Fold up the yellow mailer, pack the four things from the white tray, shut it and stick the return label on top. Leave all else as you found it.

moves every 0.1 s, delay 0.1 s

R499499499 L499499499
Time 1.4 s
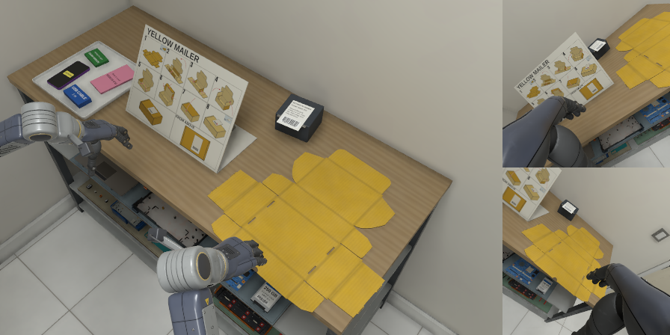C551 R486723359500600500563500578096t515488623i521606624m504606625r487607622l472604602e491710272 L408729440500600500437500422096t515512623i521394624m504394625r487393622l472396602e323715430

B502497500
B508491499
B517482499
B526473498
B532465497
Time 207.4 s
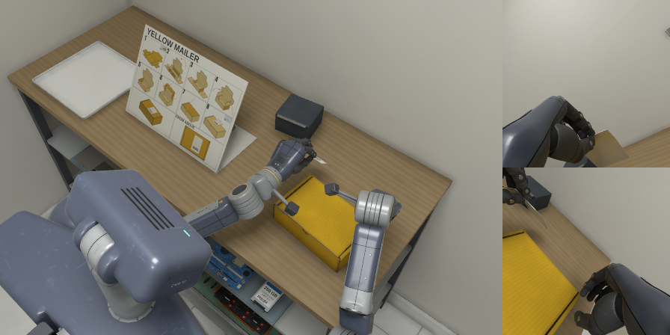C551 R569751408499600500552500586023t515528625i521566625m504566625r487567622l473568609e547750327 L537741449559558556468581451000t515461623i521450625m504447625r488451621l472451609e429768392

L515503446501507500500
L514503450501506500500
L512502455501506500500
L508501468501504500500
L503500485500502500500
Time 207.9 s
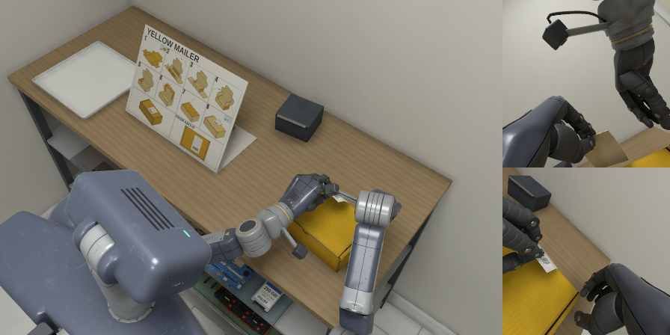C551 R569750408499600500552500586023t515528625i521566625m504566625r487567622l473568609e547750327 L545742421565556551463582457000t515461624i521451625m505448625r488452621l472451609e431770385

hold
Lt500491497i499507497m500503498r500501500
L499500500
R497500502500502500500 L499503499500499497500
R495500506500505500500 L498509497501498493500
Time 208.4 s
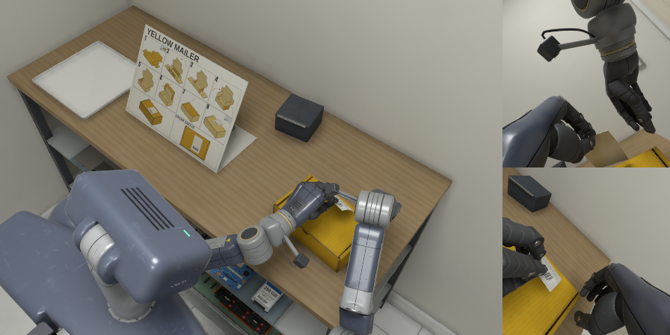C551 R569751408499600500552500586023t515528625i521566625m504566625r487567622l473568609e547750327 L546742418566556549462582457000t515461624i521451625m505448624r488453621l472451609e431771384

R492500511499508500500 L496514495501497491500
R489500514498511500500 L494517493500497491500
R486502517498512501500 L492518491500498493500
R484505520499512501500 L490519490
R481510520500509501500 L489520490
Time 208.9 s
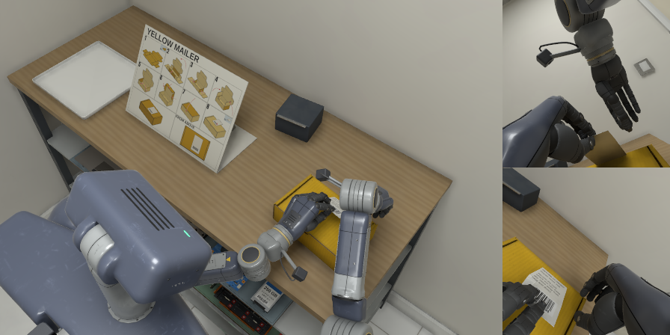C551 R565751414498600498565503576023t515528625i521566625m504566625r487567622l473568609e545747334 L544750415571547553475587457000t515461624i521451625m505448624r488453621l472451609e426773376

R477515519500505500500 L491521491t501492498i499508497r500501500
R478518517 L493521493
R481518514500501500500 L495520496
R487516509 L497515498
R493514503 L499508500
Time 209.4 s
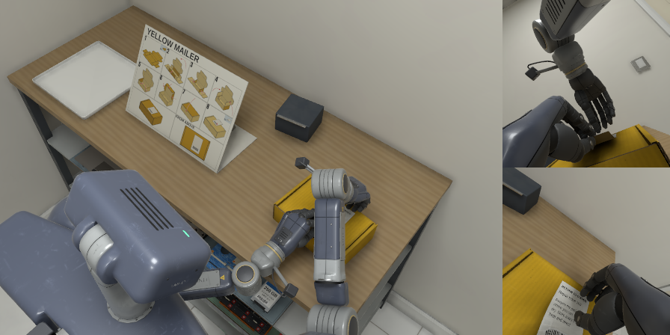C551 R554759424497600498572504569023t515528625i521566625m504566625r487567622l473568609e539747340 L540761411571546553476587457000t515461624i521451625m505448624r488453622l472451609e420775367

R498513500
R500513499 Lt501490496i499507497r501503498
R500511499 Lm500501500
R499510499 Lt501488496i499504498m499500501
Rt500502500
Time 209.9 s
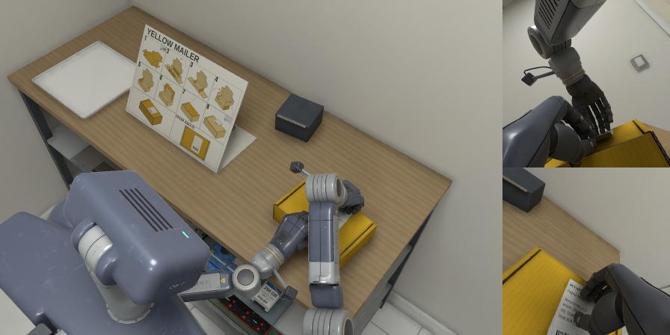C551 R553764426497600499572503569024t515526625i521565625m504565625r487567622l473568609e537749339 L540763411571546553476587457000t515464624i521453625m505450624r487451622l472451609e420775367

hold
Ri500502501
R499511498t500503499 L499498499t500494498i500502499r500502499
R499512498t501504499m500502501 L499496499t500501500i501500500r500501500
Ri501503501 L499495499t500502500i500499500m500498500r500499500l500498500
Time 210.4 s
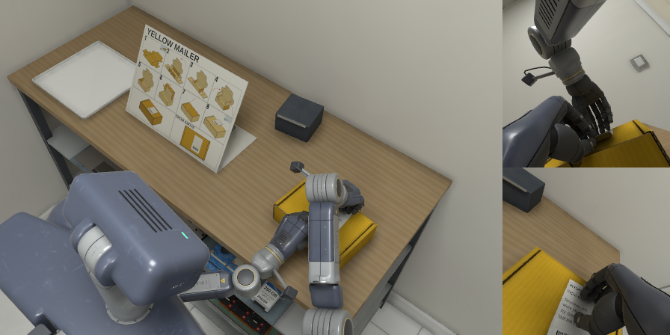C551 R553764426497600499572502569024t515526625i521564625m504565625r487567622l473568609e537749339 L540763411571546553476587457000t515463624i521452625m504449625r487451622l472451609e420775367

Rt501505499 L499494499t500503500i500497500m500497500r500497500l500497500
Ri501504501m500503501 L498494498t500503499i500495500m500495500r500495500l500496500
L498494497t500506499i500487500m500490500r500487501l500488500
R498512498t500504500i501505502m500504502 L495494495t501505499i500488501r501491499l500489500
Ri501506502 L490494490t501503499m500494501r501493499l500493500
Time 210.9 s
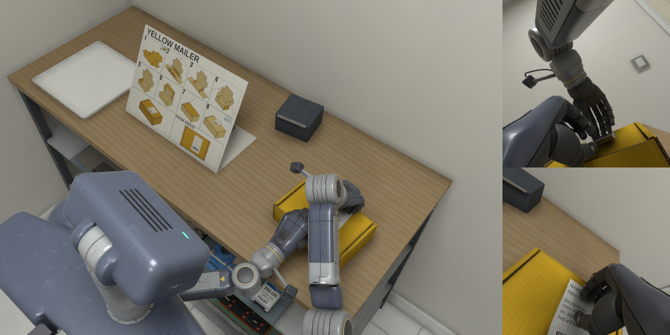C551 R553764426498600500572502569021t515528624i521563625m504564624r487567622l473568609e537750338 L540761411571546553476587457011t514471625i521446624m504443624r487444623l472445609e420775368

Rm500505502 L486496485r500496499l500495500
Rt500502500i500509502 L484497484t500498500
Rt500501500i500509502m499505502 L484498486t500496500i500499500r500499500
Rt500499500 L482498484
Ri500509502 L485498486t500497500e486496472
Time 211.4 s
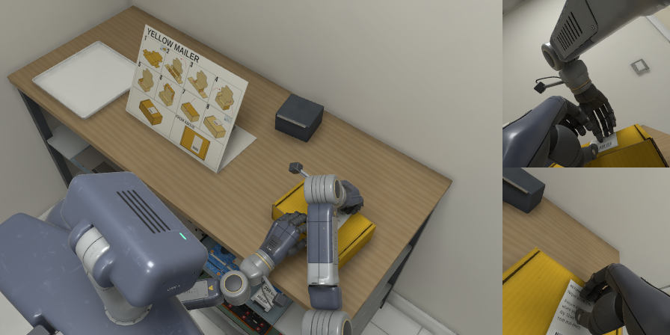C551 R552764426498600500572501569019t515531624i521563625m504565625r487567622l473568609e537750338 L533759404571546553476587457020t515472624i521438625m504437625r488436621l472435609e414774357

Rt500498500i501510502
L500500499
Rt500497500i501510502
Rt500497501i501511503m500505503
Ri501512503
